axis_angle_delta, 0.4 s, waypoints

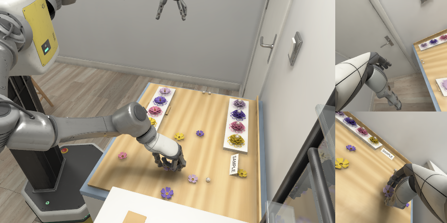R 578 -452 51, 1 0 -100, 95 -32 1, 36, tips 14 23 134, 25 76 136, 7 75 135, -11 44 69. L 643 188 336, 0 0 -100, -100 0 0, 104, tips 9 10 133, 25 -112 135, 6 -113 135, -11 -113 131. Base. Camera 524 -952 702, 8 77 -64, 100 -9 1

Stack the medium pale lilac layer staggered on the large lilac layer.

right position: 0.4 7.1 2.8; rotation: -0.08 0.06 1.00 5.4; gripper: 3.4; thumb: 0.0 0.2 0.0; index: 0.0 -0.1 0.0; middle: 0.0 0.0 0.0; ring: 0.0 0.0 0.0
left position: 0.0 0.1 0.0; rotation: -0.82 -0.57 0.03 0.1
base: 0.0 0.0 0.0
